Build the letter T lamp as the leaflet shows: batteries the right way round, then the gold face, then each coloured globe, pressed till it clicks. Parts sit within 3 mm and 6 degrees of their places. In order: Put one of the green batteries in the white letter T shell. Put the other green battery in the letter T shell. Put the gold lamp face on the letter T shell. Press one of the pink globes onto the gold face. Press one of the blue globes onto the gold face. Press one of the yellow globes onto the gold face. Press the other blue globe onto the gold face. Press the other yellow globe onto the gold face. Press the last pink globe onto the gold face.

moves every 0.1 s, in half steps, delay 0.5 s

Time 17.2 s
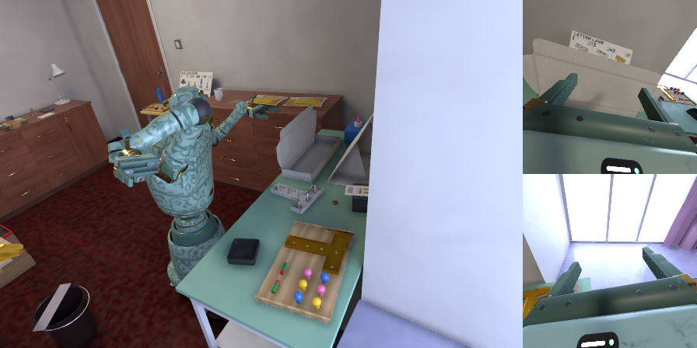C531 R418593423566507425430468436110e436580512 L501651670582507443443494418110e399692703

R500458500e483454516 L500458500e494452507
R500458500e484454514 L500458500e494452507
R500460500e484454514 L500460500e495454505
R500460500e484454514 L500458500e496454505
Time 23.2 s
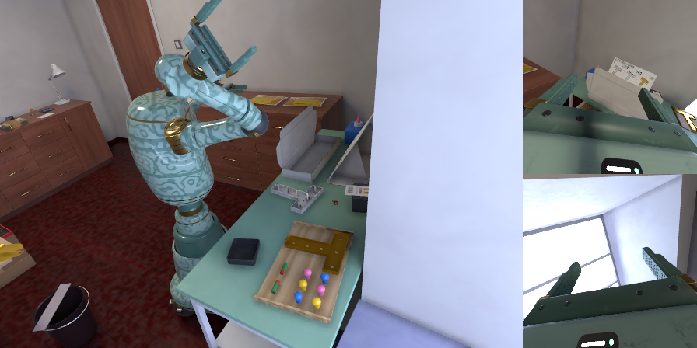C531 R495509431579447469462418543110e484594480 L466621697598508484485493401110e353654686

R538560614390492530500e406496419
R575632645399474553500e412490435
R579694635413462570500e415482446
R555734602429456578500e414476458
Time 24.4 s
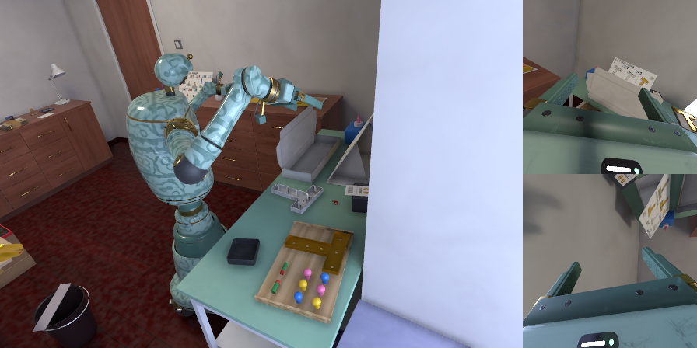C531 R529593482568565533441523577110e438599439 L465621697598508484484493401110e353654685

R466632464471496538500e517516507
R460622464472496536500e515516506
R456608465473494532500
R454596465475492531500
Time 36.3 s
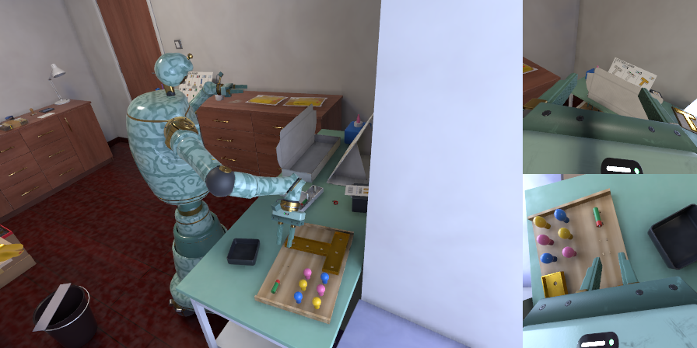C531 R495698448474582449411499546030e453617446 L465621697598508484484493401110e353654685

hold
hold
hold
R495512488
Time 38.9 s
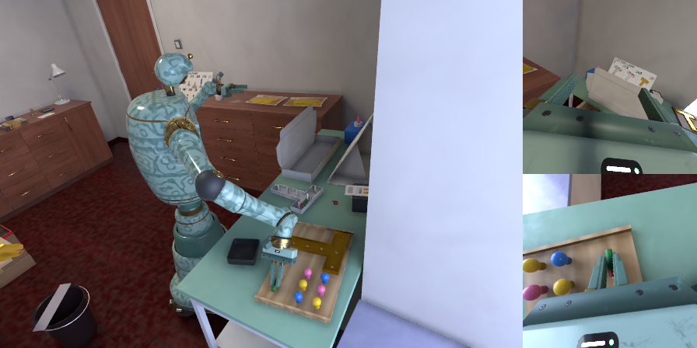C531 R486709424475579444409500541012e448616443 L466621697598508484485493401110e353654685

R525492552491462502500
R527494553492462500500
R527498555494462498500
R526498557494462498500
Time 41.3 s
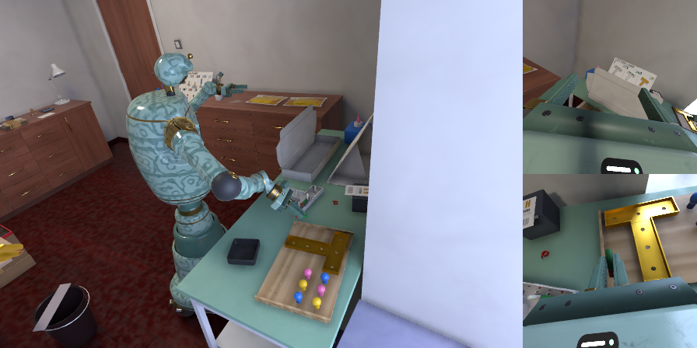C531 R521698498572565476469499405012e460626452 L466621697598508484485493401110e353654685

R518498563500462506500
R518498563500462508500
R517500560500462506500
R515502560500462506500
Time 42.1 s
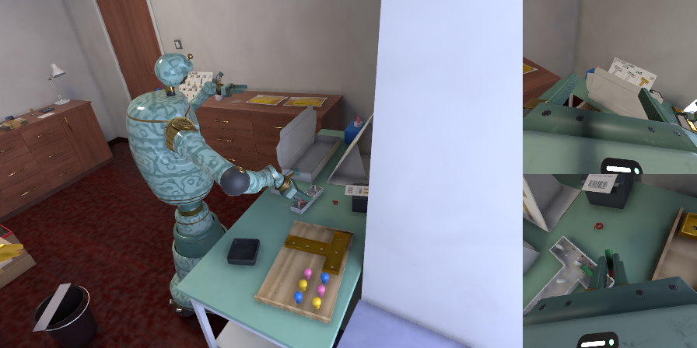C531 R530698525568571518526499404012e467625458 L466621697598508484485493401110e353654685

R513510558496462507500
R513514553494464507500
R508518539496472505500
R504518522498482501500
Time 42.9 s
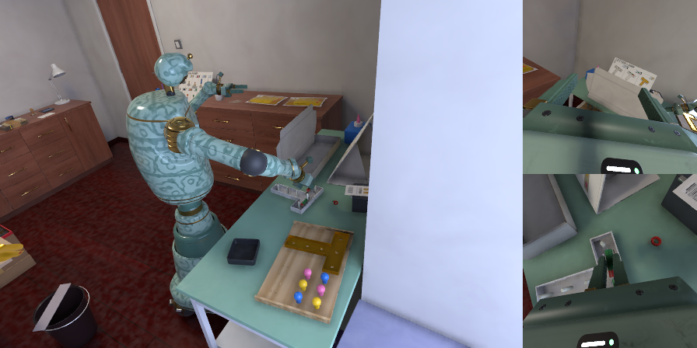C531 R537702551541579546574500432012e483616477 L466621697598508484485493401110e353654685

R498514499
R496528501500502500500
R498530501
R500522500
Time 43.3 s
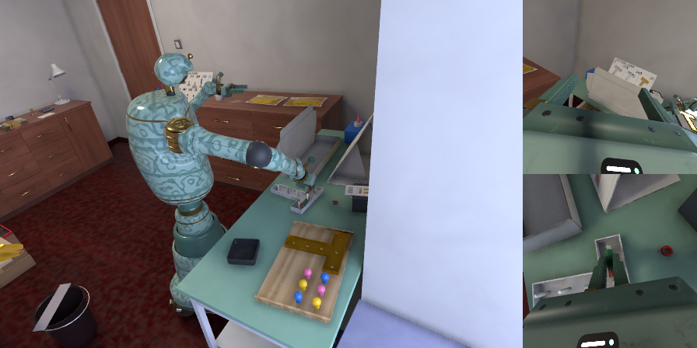C531 R537705553538579547578500437012e485616480 L466621697598508484485493401110e353654685

hold
hold
hold
hold
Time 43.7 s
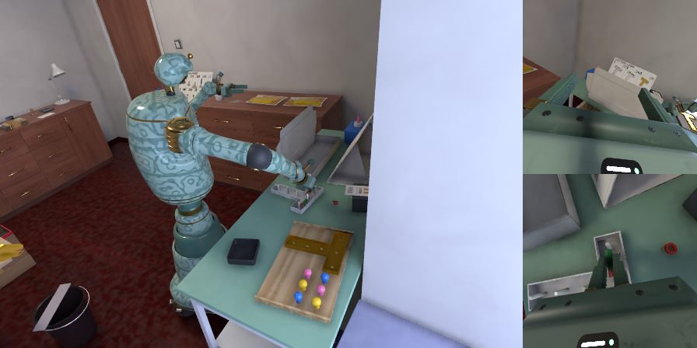C531 R537709553538579547577500437012e485620481 L466621697598508484485493401110e353654685

hold
R500502500
R500504500
R500510500
R500516500500502500500
R498522499
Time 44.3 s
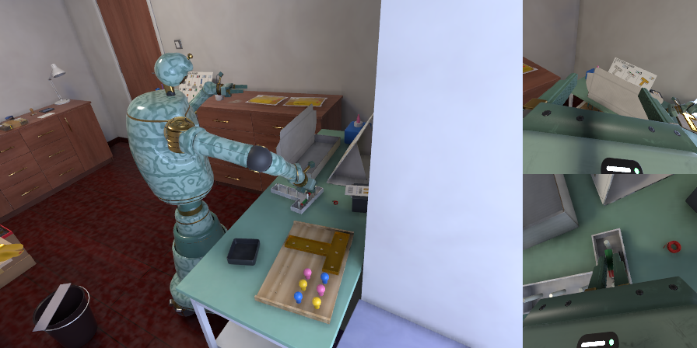C531 R537711553539579547577500437012e484621481 L466621697598508484485493401110e353654685

R498522499
R498518499
R498514499
hold
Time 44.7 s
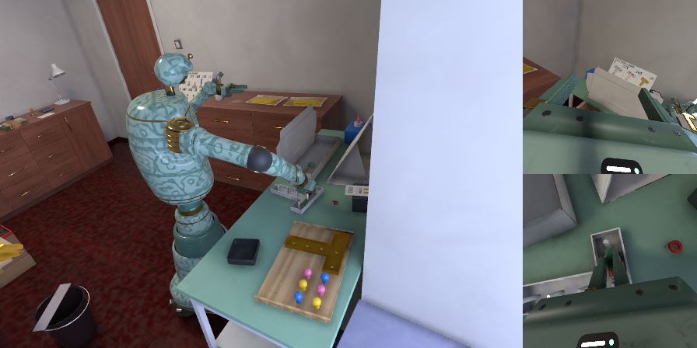C531 R537713553539579547577500436012e484622482 L466621697598508484485493401110e353654685

hold
R498506499
R498502499499500502510
R498500499
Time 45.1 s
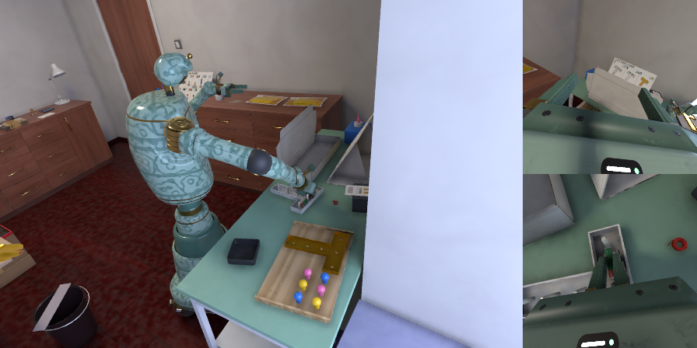C531 R537715553540579547577500436012e484624482 L465621697598508484484493401110e353654685

R500494500
R500484500
R499470496
R496450476500510500500
R495436451498520499540
R492446429500530500540
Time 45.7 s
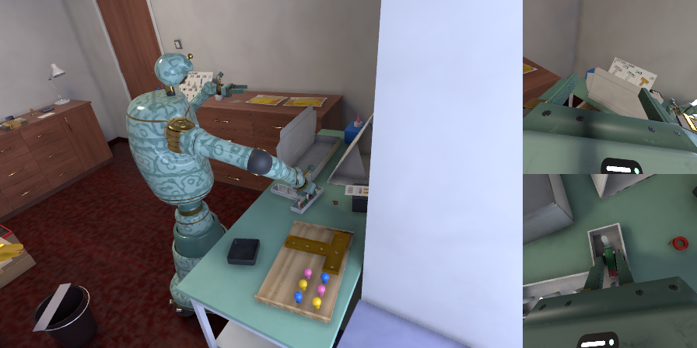C531 R537715553539579547577500436022e484624482 L466621697598508484485493401110e353654685

R493464417500536500540
R492480409499538502522
R490486408499538502500
R490490408498538499500
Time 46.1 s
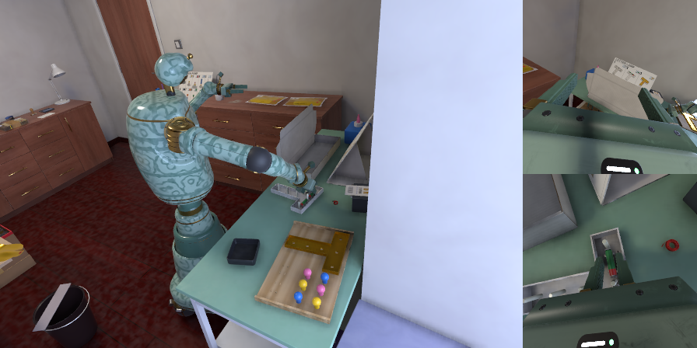C531 R537707549541579545573500432022e481619474 L466621697598508484484493401110e353654685

R490492408498538499500
R488494406500538500500
R488494406500540500500
R488494408498540499500
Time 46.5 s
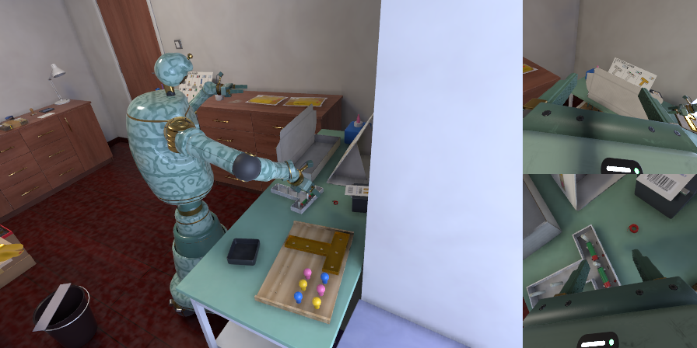C531 R534700531551580532553500415078e471618461 L466621697598508484484493401110e353654685

R488492408498538499500
R488492406500538500500
R486494407500538500500
R486498407498538499500
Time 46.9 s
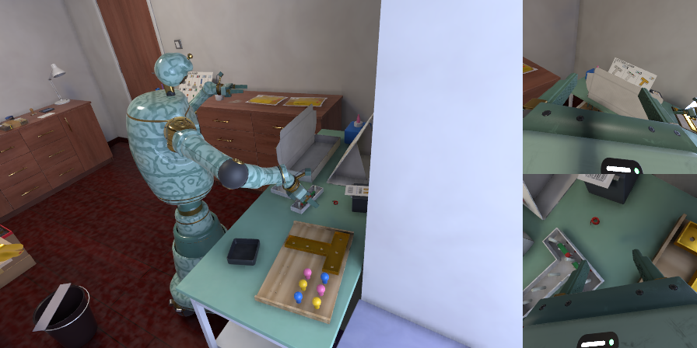C531 R532698511558580516526500404078e462616452 L466621697598508484484493401110e353654685

R490500408498538499500
R494506409500538500500
R494514414500536500500
R501522436498530499500
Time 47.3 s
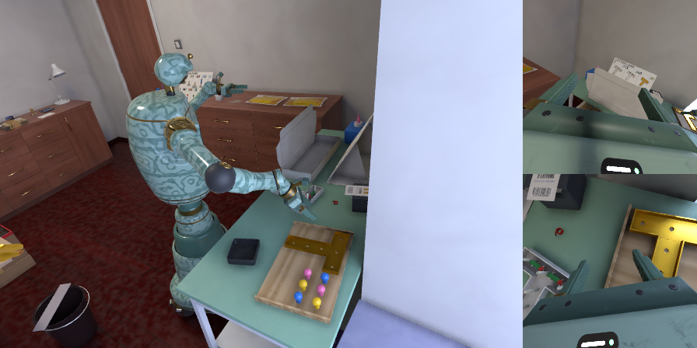C531 R529696491561579498497500400078e453614446 L466621697598508484484493401110e353654685

R506524464498520499500
R506516487
R503506497499502502500
hold
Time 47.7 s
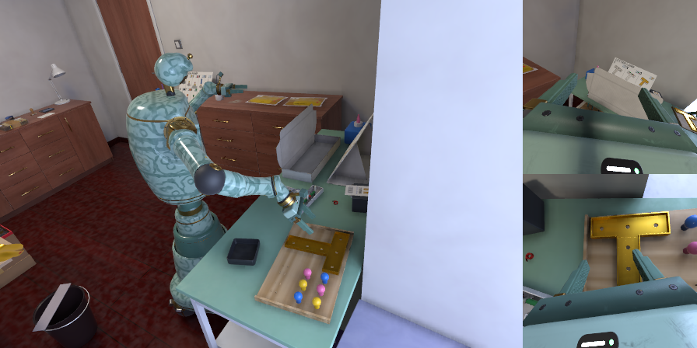C531 R526697471558579481469500405078e449613443 L466621697598508484484493401110e353654685

hold
R513516499501500498500
R526534495
R533546492501500498500
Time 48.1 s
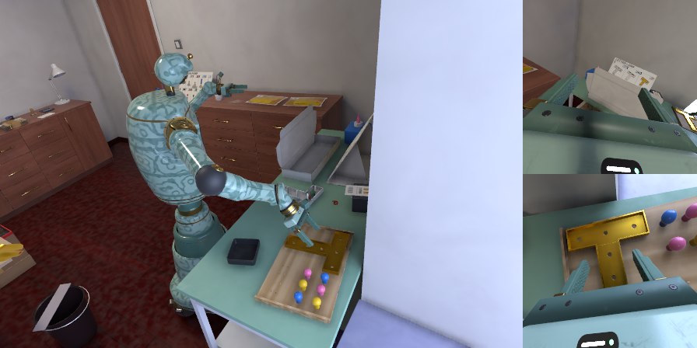C531 R527701464555579474458499409078e451614444 L466621697598508484485493401110e353654685

R531548492e536520526
R520538495
R511522497
R502512499
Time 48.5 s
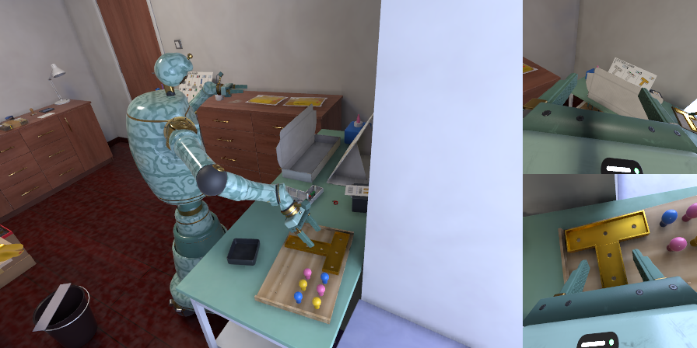C531 R529704464555579474458500409078e453616446 L465620697598508484485493401110e353654685

hold
hold
R500498500500498500460
R500498500500498500460
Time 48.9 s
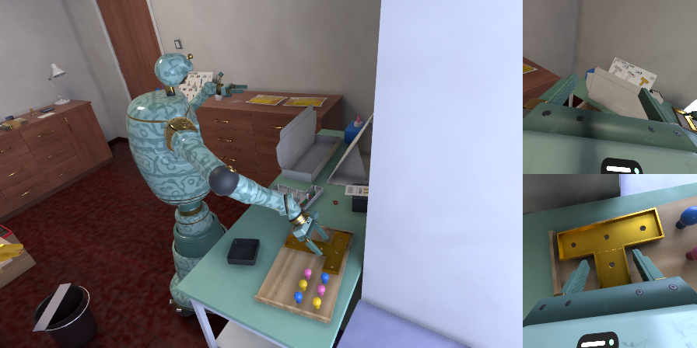C531 R535713462556579474458500409078e459620450 L466621697598508484485493401110e353654685

R498498499500500500460
R498500499500502500490
R501500498500500500490
R500500500500500500490
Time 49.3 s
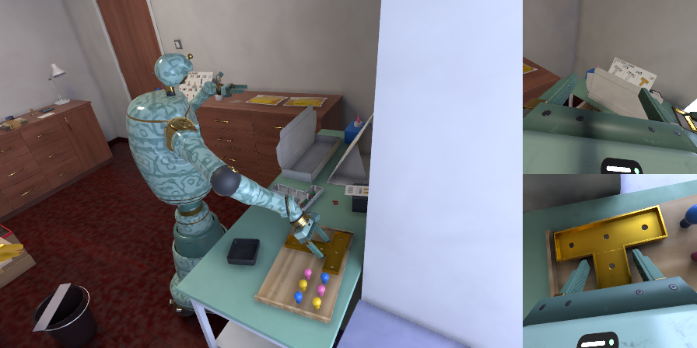C531 R535714462556579474458500409077e460620450 L466621697598508484485493401110e353654685

hold
hold
hold
hold
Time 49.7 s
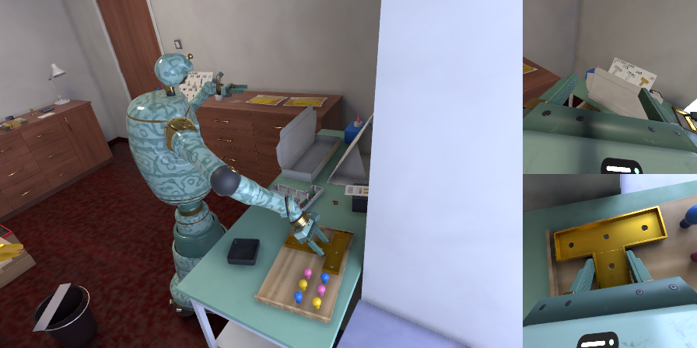C531 R535714462556579474458500409057e459620450 L466621697598508484485493401110e353654685

hold
R500476500
R498452508
R493434533500504500500
R490432561500508500500
R487450588500508500500
R486474604500510500500
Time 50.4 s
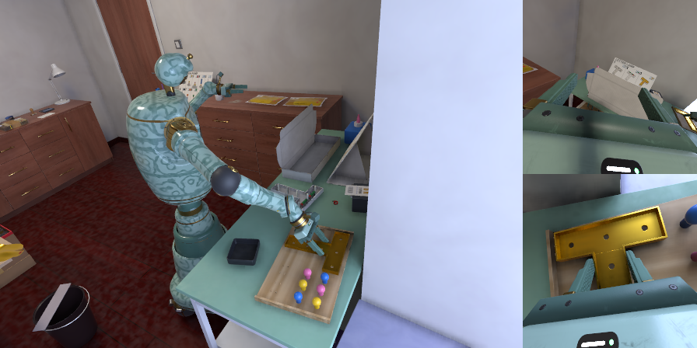C531 R535713462556579474458500409057e459619450 L466621697598508484485493401110e353654685

R483494609500510500500
R482502611500510500500e561520558
R483506609500512500500
R483506609500512500500
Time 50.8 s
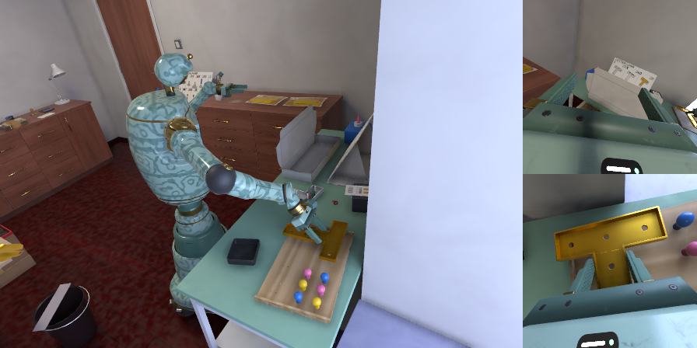C531 R533700471555579472455500411057e458616449 L465620697598508484485493401110e353654685

R481508609500510500500
R481508609500510500500
R481508609499510502500
R482508605499510502500e540520596
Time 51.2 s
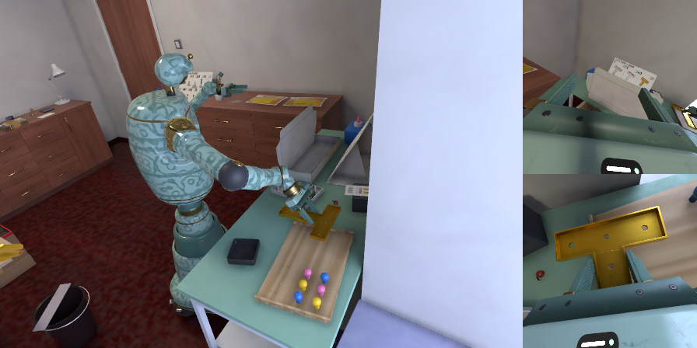C531 R530699494553578468448500415057e471620460 L466621697598508484485493401110e353654685

R486506581500508500500e529512578
R490502553
R493500525
R498500508502500501500
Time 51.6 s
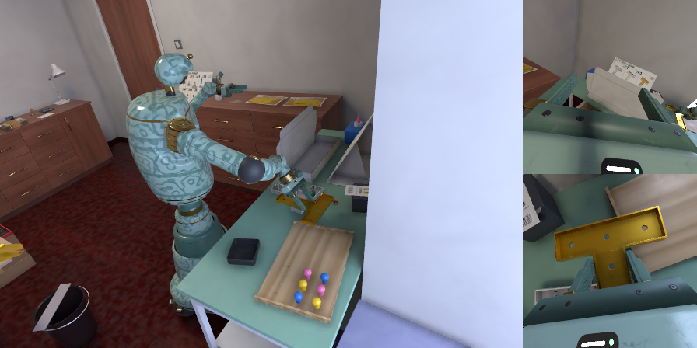C531 R527701518550578463441500419057e482627478 L466621697598508484485493401110e353654685

hold
hold
R496498514
R494500531
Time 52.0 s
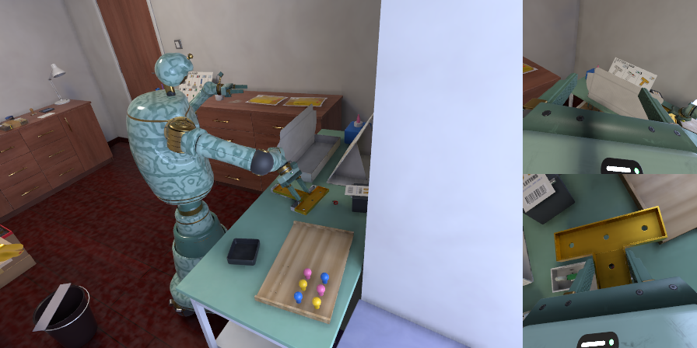C531 R525702534548578461437500422057e486629490 L466621697598508484485493401110e353654685

R491500549
R490502561
R490504561
R490508553
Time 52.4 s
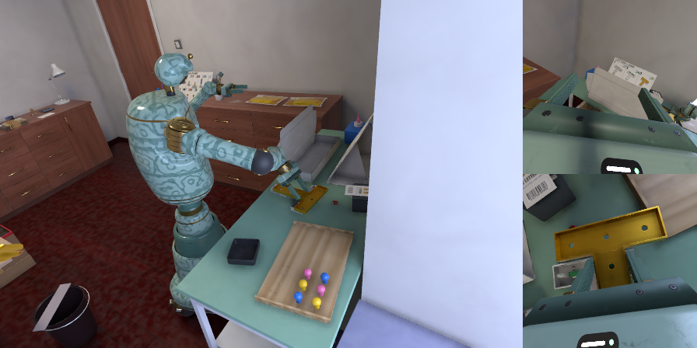C531 R525702534548579461437500422057e486629491 L466621697598508484485493401110e353654685

R493510533
R496510515
R499506504
hold
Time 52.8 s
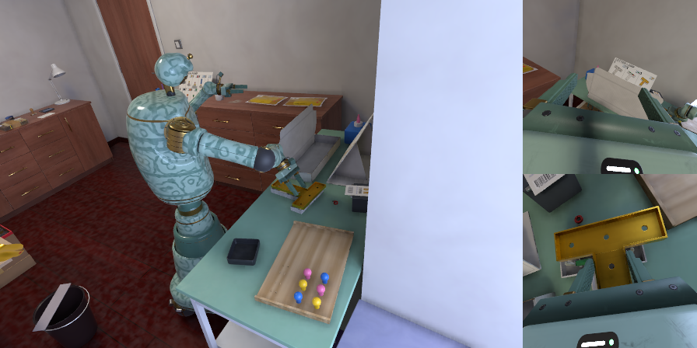C531 R523702546548579461437500422057e488632502 L466621697598508484485493401110e353654685

R498500499
hold
hold
R500500500500502500500
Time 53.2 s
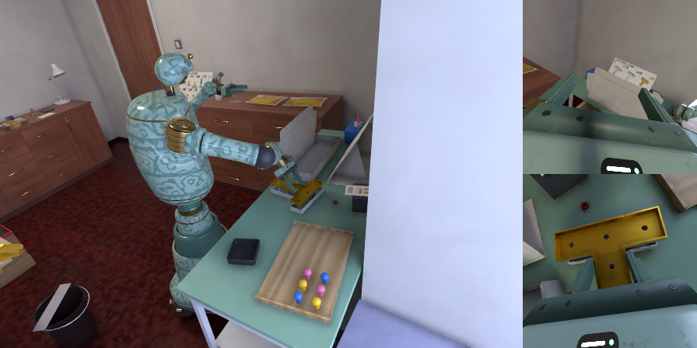C531 R522705552548579461437500422057e488633507 L466621697598508484485493401110e353654685

hold
R499504502
R500510500
R498518499
R498522499
